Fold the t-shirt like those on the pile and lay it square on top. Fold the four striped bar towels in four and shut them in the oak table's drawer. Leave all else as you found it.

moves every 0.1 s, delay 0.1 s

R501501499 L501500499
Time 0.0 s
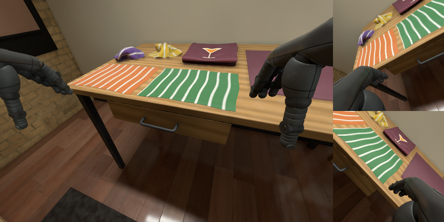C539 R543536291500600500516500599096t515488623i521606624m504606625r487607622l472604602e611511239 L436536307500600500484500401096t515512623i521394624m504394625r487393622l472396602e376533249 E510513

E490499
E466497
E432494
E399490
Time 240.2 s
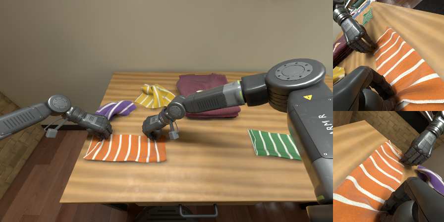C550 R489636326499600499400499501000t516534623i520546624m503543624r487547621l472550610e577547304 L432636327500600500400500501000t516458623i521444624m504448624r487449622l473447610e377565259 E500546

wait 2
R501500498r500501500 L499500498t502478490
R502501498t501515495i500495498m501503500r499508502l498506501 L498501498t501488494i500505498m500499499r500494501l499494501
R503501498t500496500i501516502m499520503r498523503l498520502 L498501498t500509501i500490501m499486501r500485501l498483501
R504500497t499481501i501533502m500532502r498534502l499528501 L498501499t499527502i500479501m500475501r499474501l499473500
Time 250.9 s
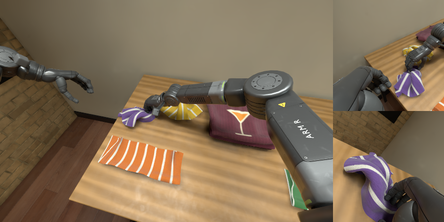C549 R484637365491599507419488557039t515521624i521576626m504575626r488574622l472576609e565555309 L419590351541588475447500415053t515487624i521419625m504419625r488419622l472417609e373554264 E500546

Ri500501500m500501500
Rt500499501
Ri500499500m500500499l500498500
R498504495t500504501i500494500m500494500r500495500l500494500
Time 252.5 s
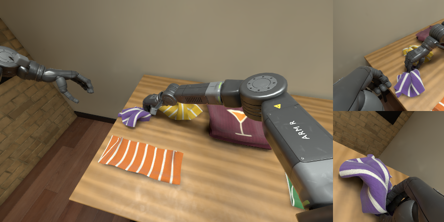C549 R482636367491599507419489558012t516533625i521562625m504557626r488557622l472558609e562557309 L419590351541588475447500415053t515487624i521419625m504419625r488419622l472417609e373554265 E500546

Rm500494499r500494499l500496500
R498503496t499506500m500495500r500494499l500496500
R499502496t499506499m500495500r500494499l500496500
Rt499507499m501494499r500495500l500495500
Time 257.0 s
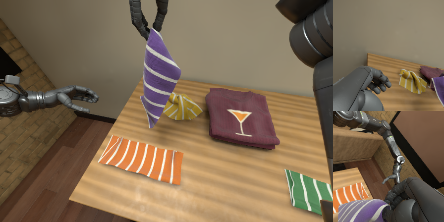C549 R498528337500600500406500467000t516542624i521558624m504553626r488551622l472553609e567513300 L433590338586550489488500401053t515487624i521419625m504419625r488419622l472417609e365556242 E500546

R517488489500492500500 L508502491499497495500
R510493492500494500500 L505502494500498497500
R504497495 L501502496
hold
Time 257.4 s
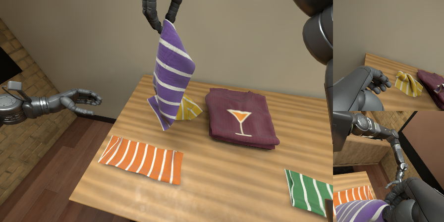C549 R503524335499600500409499458000t516542624i521558624m504553626r488551622l472553609e570512299 L436590336589546492490500400053t515487624i521419625m504419625r488419622l472417609e365556241 E500546

hold
hold
hold
hold
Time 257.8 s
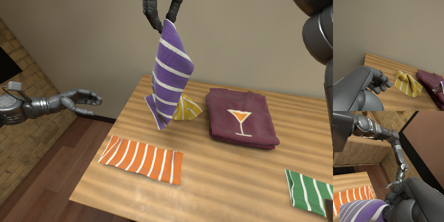C549 R503524334500600500409500458000t516542624i521558624m504553626r488551622l472553609e570512299 L436591336588546491490500400053t515487624i521419625m504419625r488419622l472417609e365556241 E500546

R498500498
R496500497
hold
hold
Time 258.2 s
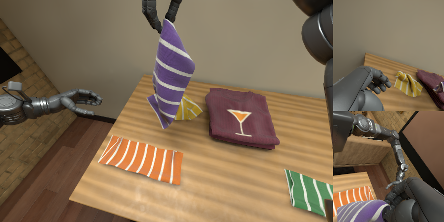C549 R503524334500600500409500458000t516542624i521558624m504553626r488551622l472553609e569512299 L436591336588546491490500400053t515487624i521419625m504419625r488419622l472417609e365556241 E500546

hold
hold
hold
hold
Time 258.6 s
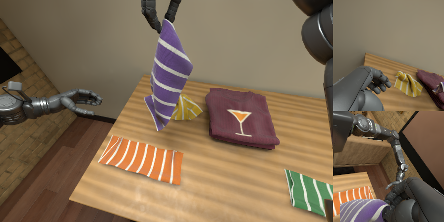C549 R503524334500600500409500458000t516542624i521558624m504553626r488551622l472553609e569512299 L436591336588546491490500400053t515487624i521419625m504419625r488419622l472417609e365556241 E500546

hold
hold
hold
hold
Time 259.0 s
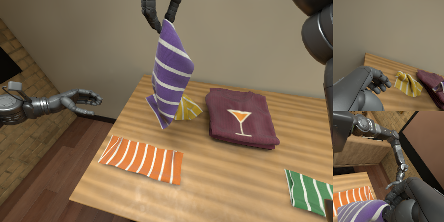C549 R503524334500600500409500458000t516542624i521558624m504553626r488551622l472553609e569512299 L436591336588546491490500400053t515487624i521419625m504419625r488419622l472417609e365556241 E500546

hold
hold
hold
hold
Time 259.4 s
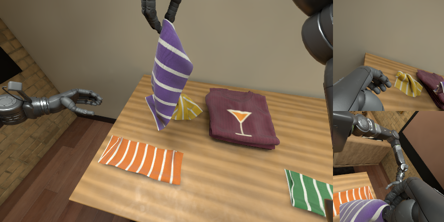C549 R503524334500600500409500458000t516542624i521558624m504553626r488551622l472553609e569512299 L436591336588546491490500400053t515487624i521419625m504419625r488419622l472417609e365556241 E500546

hold
hold
hold
hold
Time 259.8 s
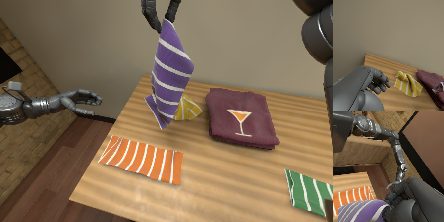C549 R503524334500600500409500458000t516542624i521558624m504553626r488551622l472553609e569512299 L436591336588546491490500400053t515487624i521419625m504419625r488419622l472417609e365556241 E500546

hold
hold
hold
hold
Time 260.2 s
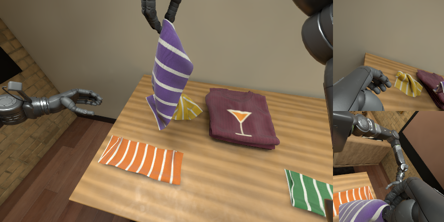C549 R503524334500600500409500458000t516542624i521558624m504553626r488551622l472553609e569512299 L436591336588546491490500400053t515487624i521419625m504419625r488419622l472417609e365556241 E500546

hold
hold
hold
hold
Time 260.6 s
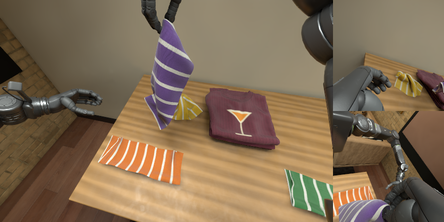C549 R503524334500600500409500458000t516542624i521558624m504553626r488551622l472553609e569512299 L436591336588546491490500400053t515487624i521419625m504419625r488419622l472417609e365556241 E500546

hold
hold
hold
hold
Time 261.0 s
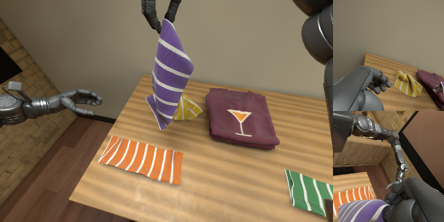C549 R503524334500600500409500458000t516542624i521558624m504553626r488551622l472553609e569512299 L436591336588546491490500400053t515487624i521419625m504419625r488419622l472417609e365556241 E500546

hold
hold
L505496500498502501500t500498500i500501500m500501500r500501500l500501500
L512491503497504502500t500497500r500504500l500503500
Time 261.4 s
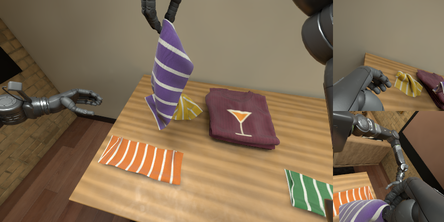C549 R503524334500600500409500458000t516542624i521558624m504553626r488551622l472553609e569512299 L436590336588546490489499401053t515487624i521419625m504419625r488419622l472417609e365556241 E500546

L521484507495507503500t501489499i500505500m500502500
L525481510494509504500t500498500i500501500m500500501e511500541
L528480510494510506500t500490499i500506500m500503500
L528481509494511506500t499503501i500501500m500502500
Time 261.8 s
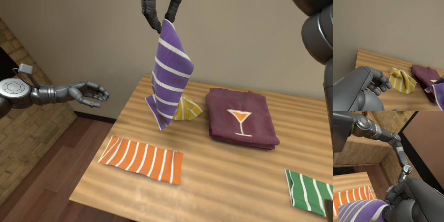C549 R503524334500600500409500458000t516542624i521558624m504553626r488551622l472553609e569512299 L446583340584550477478491403044t515481624i521422625m504421626r488422622l472420609e368556252 E500546

L528483507494511506500
L528484507494510506500i500498500
L528487505495510506500
L528490504495511506500
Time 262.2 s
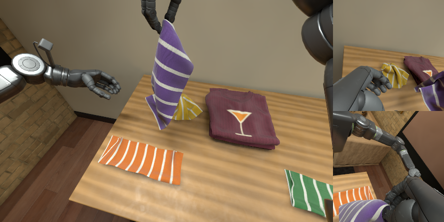C549 R503524334500600500409500458000t516542624i521558624m504553626r488551622l472553609e569512298 L457577342574554461466481408045t514483625i521423625m504423625r488422622l472420609e374554267 E500546

L527492503495511506500
L527492502495511507500e532488544
L527493501496511507500
L527493501496511507500
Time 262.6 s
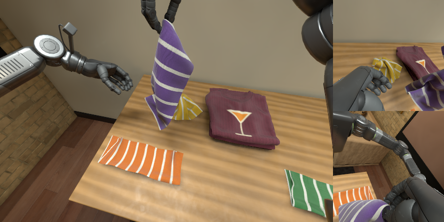C549 R502524334500600500409500458000t516542624i521558624m504553626r488551622l472553609e569512298 L468574343562557446454471416046t514483625i521423625m504423625r488422622l472420609e383550279 E500546

L527495500496511507500
L527495499496511507500
L524497499497511506500
L520498498498509506500
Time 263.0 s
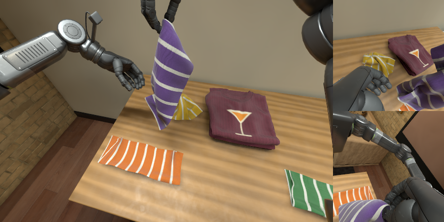C549 R502524334500600500409500458000t516542624i521558624m504553626r488551622l472553609e569512298 L478572343547559435445461426046t514483625i521423625m504423625r488422622l472420609e394546290 E500546

L515499498498507505500
L509500497499505503500
L504500497
hold
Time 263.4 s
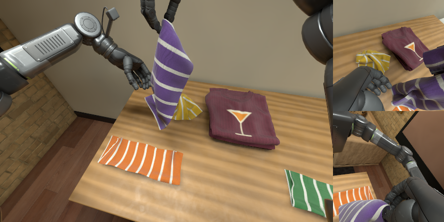C549 R502524334500600500409500458000t516542624i521558624m504553626r488551622l472553609e569512298 L483572343539560430442457431046t514483625i521423625m504423625r488422622l472420609e400545295 E500546

hold
hold
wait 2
Le515512510
Le517520512
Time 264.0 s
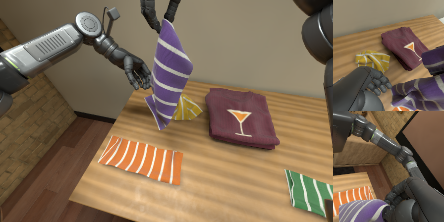C549 R502524334500600500409500458000t516542624i521558624m504553626r488551622l472553609e569512298 L483571343539560430442457431046t514483625i521423625m504423625r488422622l472420609e400546295 E500546

Le519526512
Le521526512
Le523526512
Le523524511
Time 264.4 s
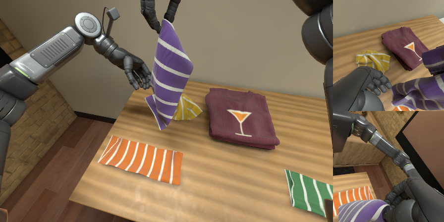C549 R502524334500600500409500458000t516542624i521558624m504553626r488551622l472553609e569512298 L483572343539560430442457431046t514483625i521423625m504423625r488422622l472420609e403557296 E500546

Le525523511
Le527522511
Le529521511
L497501499e527518509
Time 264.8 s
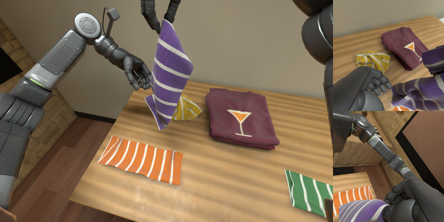C549 R502524334500600500409500458000t516542624i521558624m504553626r488551622l472553609e569512298 L483572343539560430442457431046t514483625i521423625m504423625r488422622l472420609e408567298 E500546

R499500498500503499500 L489500500500498498500e512509504
R500500498500507500500 L478499502501494497500
R501499498500512500500 L463498503502491495500
R502499497500514500500 L456498503503489493500
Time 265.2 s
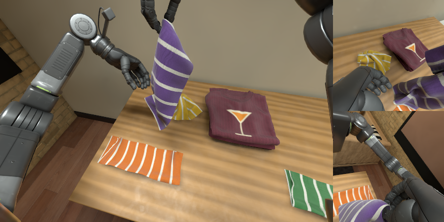C549 R503524334500600500407500464000t516542624i521558624m504553626r488551622l472553609e571511297 L478571344544560433445459427046t514483625i521423625m504423625r488422622l472420609e404570294 E500546

R503500497500516500500 L457499502503487492500
R503500498500516500500 L464501500503487492500
R503500498501516500500 L475501496503487493500
R504499499501515500500e517499494 L484502493503487493500e489516483
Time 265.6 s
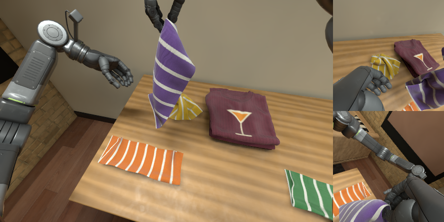C549 R504524334500600500401500485000t516543624i521558624m504553626r488551622l472553609e579511295 L463571345561557445454468417046t514483625i521423625m504423625r488422622l472420609e393575284 E500546

R504499498500516500500e517498493 L490504489503486492500
R504499498500516500500e517499493 L493507487503486492500
R504499499500516500500e516501494 L493510485504485492500
R504499499500515500500e514500494 L494513483504485492500
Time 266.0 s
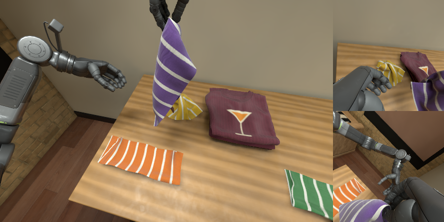C549 R506523334500600500400500507000t516543624i521558624m504553626r488551622l472553609e585508292 L460572342575552460468476408046t514483625i521423625m504423625r488422622l472420609e385582271 E500546

R505500500500515500500 L493516482504485492500
R505499499500516500500 L493516481504485492500
R506499499500516500500 L493516481504486492500
R505499499500516500500 L493517480504486492500
